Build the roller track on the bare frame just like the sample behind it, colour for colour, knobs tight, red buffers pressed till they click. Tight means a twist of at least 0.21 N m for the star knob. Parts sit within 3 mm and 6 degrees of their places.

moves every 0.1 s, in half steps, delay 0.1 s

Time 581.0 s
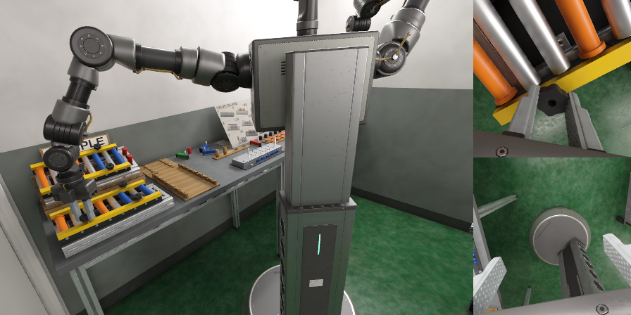C522 R627529527500600500580500441110e671430488 L375609407500600500600500508029e407487428

L500502500500396500500
L500500500500386500500
L500500500500384500500
L502500501500384500500
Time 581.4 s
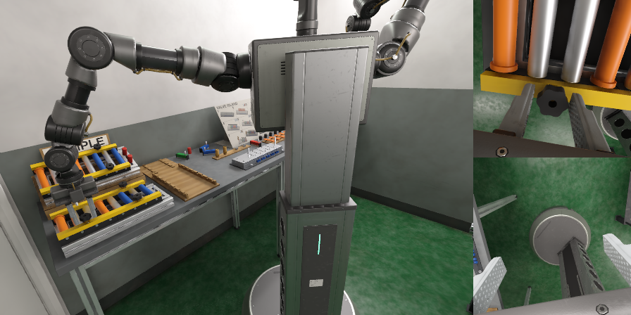C522 R627529527500600500580500441110e671430488 L375609407500600500570500572039e409486422

L500500500500384500500
L500498500500384500500
L500500500500384500500e521514459
L501500498498384499500
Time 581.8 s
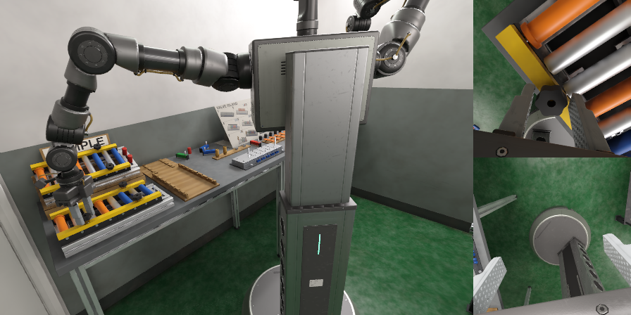C522 R627529527500600500580500441110e671430488 L375609407500600500496500600039e413488414

L500500500500384500500
L500500500500384500500
L500500500500384500500
L500500500500384500500
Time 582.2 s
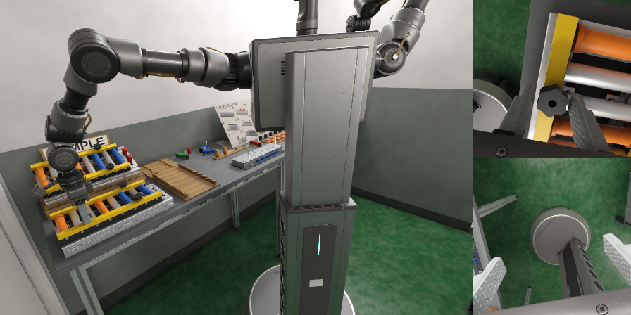C522 R627529527500600500580500441110e671429488 L375609407500600500425500566039e417491406

L500500500500384500500
L500500500500384500500
L500500500501384498500
L500500500499384497500
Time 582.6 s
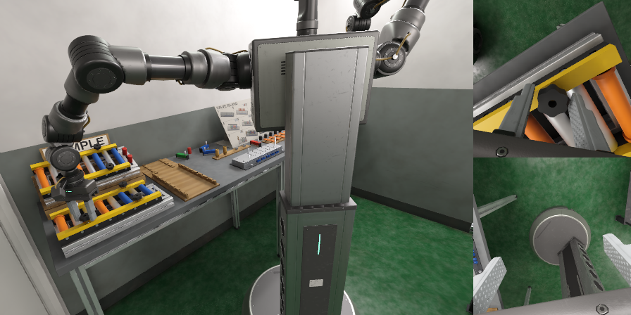C522 R627529527500600500580500441110e671429488 L375609407500600500400500492039e421497400

L500500500498384499500
L499500502500384500500
L500500500500386500500
L502500501500394500500
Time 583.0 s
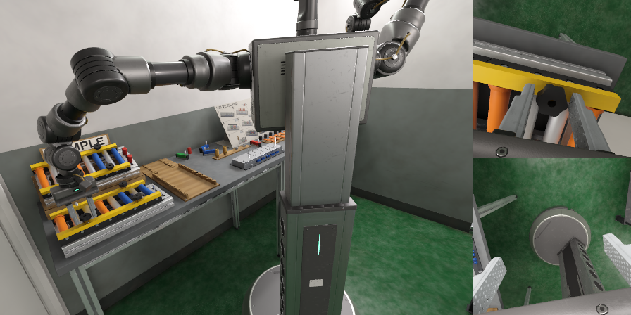C522 R627529527500600500580500441110e671429488 L375609407500600500437500422039e424503396

L501500498500416500461
L500500500500486500500
L500500500500560500500e494486505
L500498500500608500500
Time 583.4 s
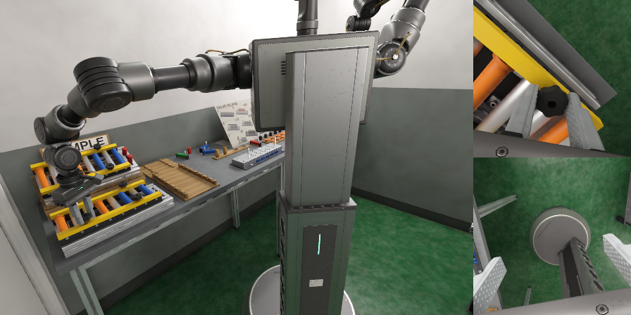C522 R627529527500600500580500441110e671429488 L375609407500600500467500405031e426508394

L500498500500620500500
R500500500 L500498500500622500500
L500498500500622500500
L500498500500622500500
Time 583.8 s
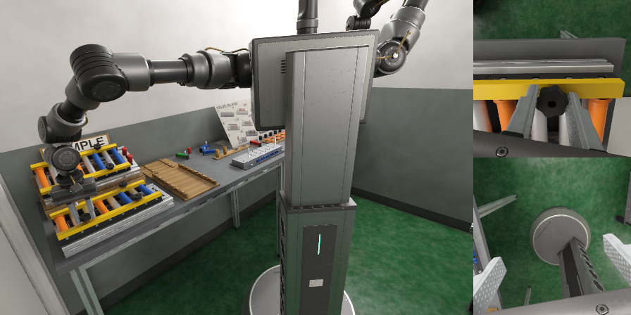C522 R627529527500600500580500441110e671429489 L375609407500600500409501460031e423502397

L500498500500622500500
L500498500500622500500
L500498500500622500500
L502498501500622500500
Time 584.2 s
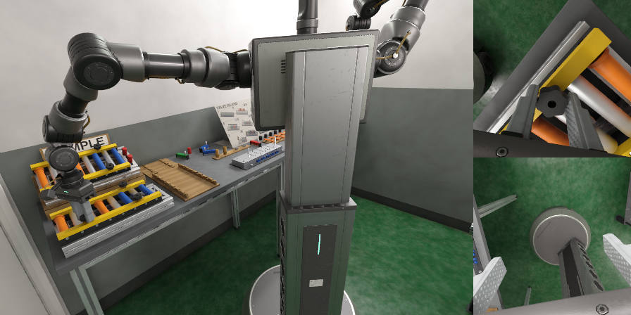C522 R627529527500600500580500441110e671429488 L375610407501600500409501542031e419495403

L502498501500622500500
L502498501502622501500
L502498501502622501500
L502498501500622500500e485486533
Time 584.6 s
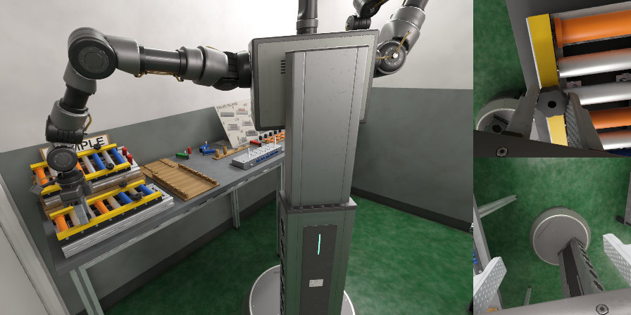C522 R627529527500600500580500441110e671429488 L375610407500600500472500596031e415489410

L502498501500622500500
L502500501501624498500
L502500501501622498500
L502500501500622500500
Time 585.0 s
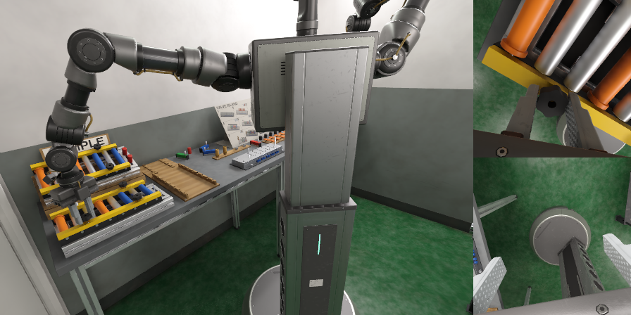C522 R627529527500600500580500441110e671430488 L375610407500600500553500585031e412487417

L500500500501622498500
L500500500501622498500
L501500498500624500500e487504530
L500500500500622500500e495502511
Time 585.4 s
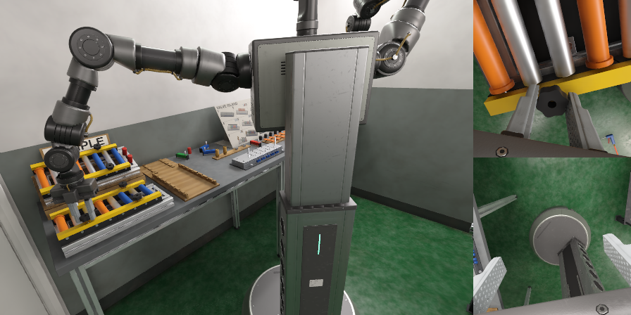C522 R627529527500600500580500441110e671430488 L375610407500600500599500515031e407487426

L500500500501618498500e499502502
L500500500501606498500e499502502
L500500500500586500500e500500500
L500500500500552500500
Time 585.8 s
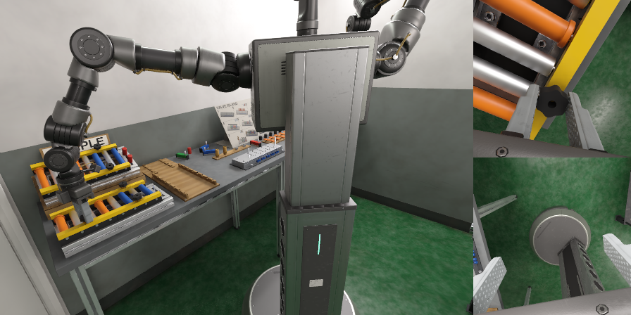C522 R627529527500600500580500441110e671429488 L375610407500600500581500442031e407487428

hold
hold
hold
L500498500500472500510
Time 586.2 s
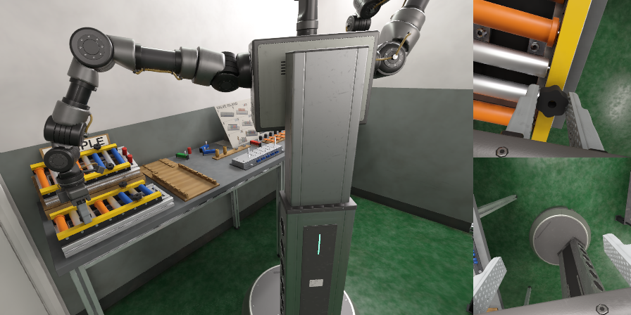C522 R627529527500600500580500441110e671429488 L375610407500600500571500430031e407487428

L500498500500442500508
L500498500500410500500
L501500498500390500500
L500500500500376500500e524500451
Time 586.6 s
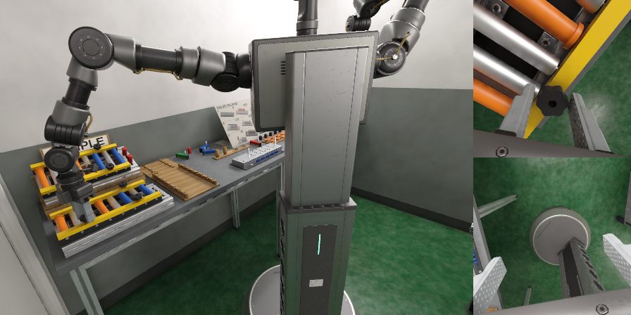C522 R627529527500600500580500441110e671429488 L375610407500600500595500468039e408486425

L500500500500374500500
L500500500500374500500
L501500498500376500500
L500498500500376500500
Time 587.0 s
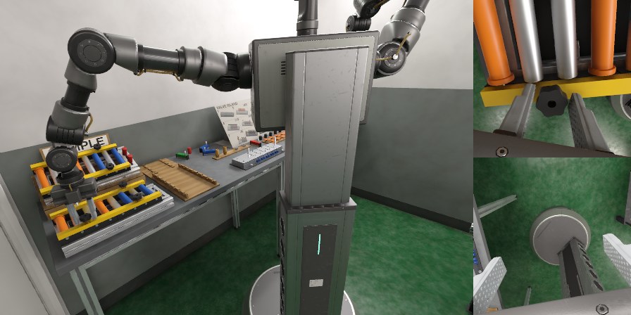C522 R627529527500600500580500441110e671429488 L375610407500600500585500552039e412487415

L500498500500374500500
L500500500500374500500
L500500500500374500500e523526460
L500500500498376499500
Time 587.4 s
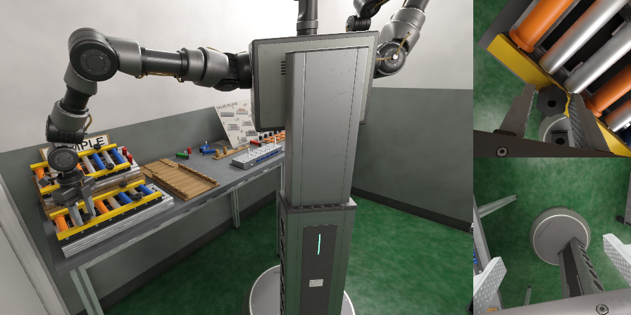C522 R627529527500600500580500441110e671429488 L375610407500600500515500599039e416490408

L500500500499376497500
L500500500500374500500
L500500500500376500500
L502500501500376500500
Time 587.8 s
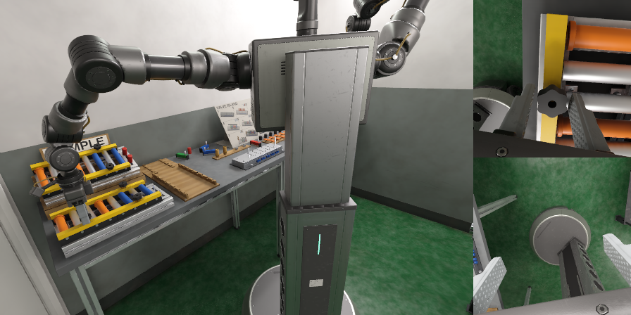C522 R627529527500600500580500441110e671429488 L375610407500600500434500575039e420496401

L500500500500376500500
L500500500498376499500e517542475
L500500500498374499500
L500500500500374500500
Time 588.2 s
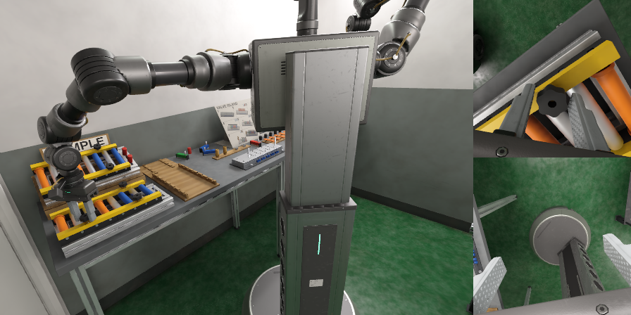C522 R627529527500600500580500441110e671429488 L375610407500600500400500498039e424504396

L500500500500374500500
L500500500500374500500
L502500501500378500500e506520495
L500500500500388500500
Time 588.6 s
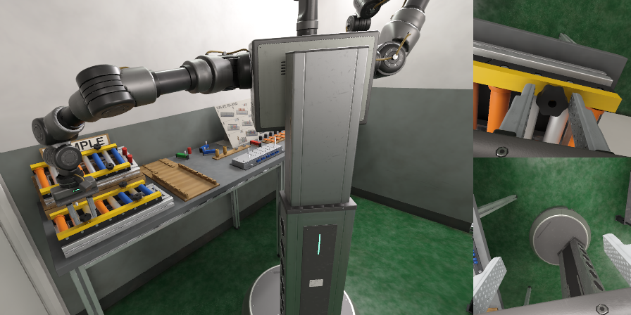C522 R627529527500600500580500441110e671429488 L375610407500600500437500422039e427512393

L500500500500414500461e497498501
L499500502500486500500
L500500500500560500500
L500500500501606498500
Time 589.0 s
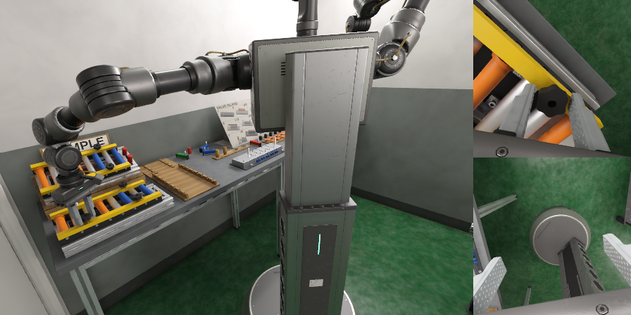C522 R627529527500600500580500441110e671430488 L375610407500600500468500405039e427512393

L501500498500618500500
L500498500500622500500
L500498500500622500500
L500498500500624500500
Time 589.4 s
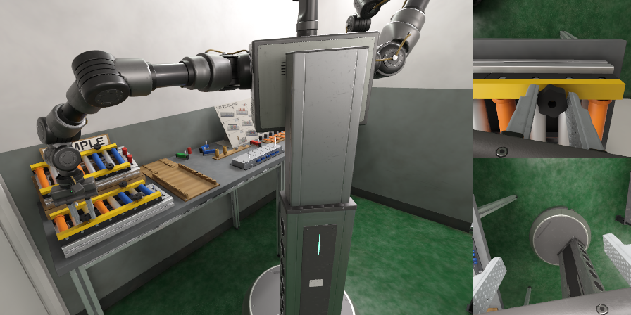C522 R627529527500600500580500441110e671430487 L375610407500600500409500458031e424505396

L500498500500622500500
L500498500500622500500
L500498500500622500500
L500498500500622500500
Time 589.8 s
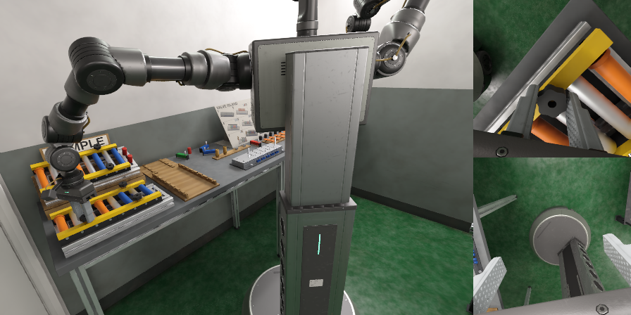C522 R627529527500600500580500441110e671430487 L375610407500600500409500541031e421497400

L500498500500622500500
L500498500500622500500
L500498500500622500500
L500500500500622500500
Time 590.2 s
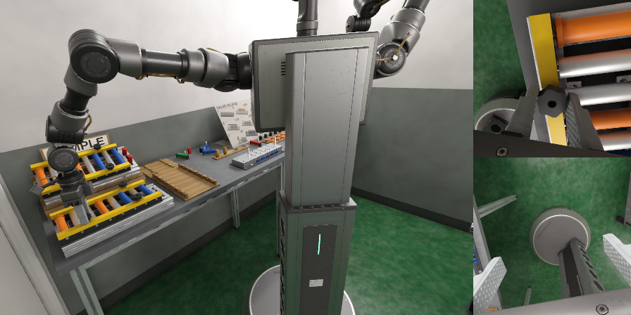C522 R627529527500600500580500441110e671430487 L375610407500600500470500595031e417491407

L500500500500622500500
L500500500501622498500
L500500500501622498500
L500500500500622500500
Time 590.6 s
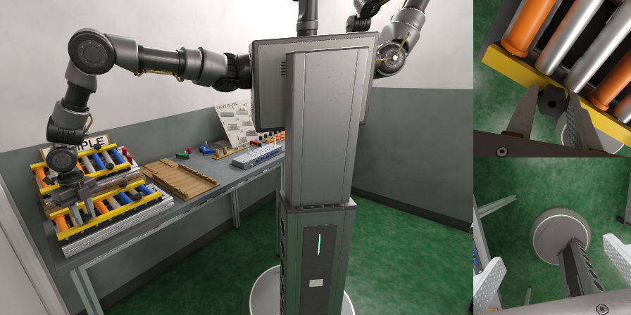C522 R627529527500600500580500441110e671430487 L375610407500600500552500585031e412488415

L500500500501622498500e482496536
L500500500501622498500
L500500500501622498500
L500500500501622498500e486504531
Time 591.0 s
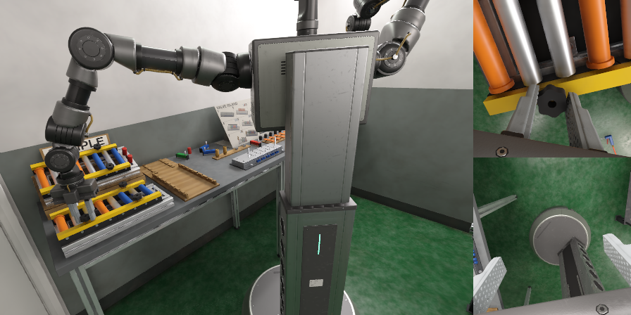C522 R627529527500600500580500441110e671429488 L375610407500600500598500517031e409487423

L500500500500620500500e493502517
L500500500500606500500e499502502
L500500500500586500500e500500500
L500500500500550500500
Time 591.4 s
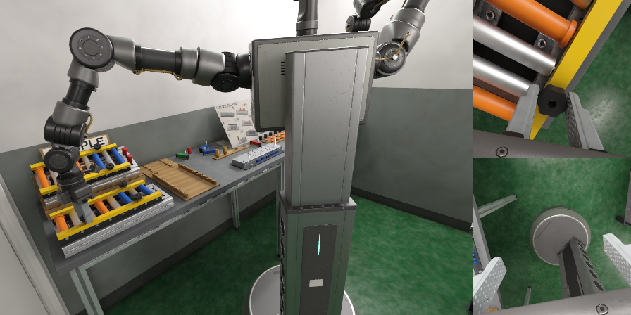C522 R627529527500600500580500441110e671430488 L375610407500600500582500443031e407487427

L500500500500522500500
hold
hold
hold
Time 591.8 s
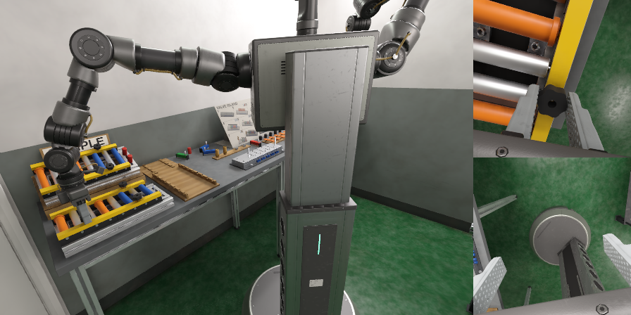C522 R627529527500600500580500441110e671429488 L375610407500600500572500431031e407487428

L500500500500472500510
L500500500500440500508
L500500500500408500500e516496465
L500500500500390500500
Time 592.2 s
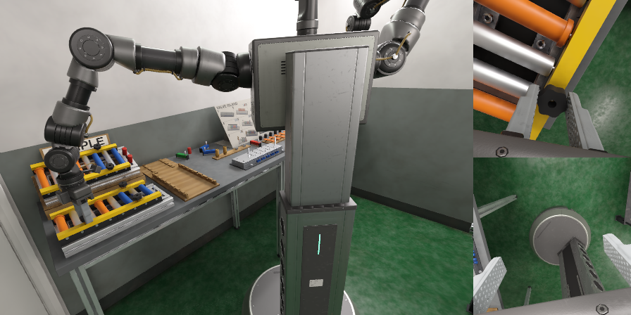C522 R627529527500600500580500441110e671429488 L375610407500600500588500452037e407487426

L500498500500378500500
L501498498500374500500
L502498501500374500500e521510454
L502500501500376500500
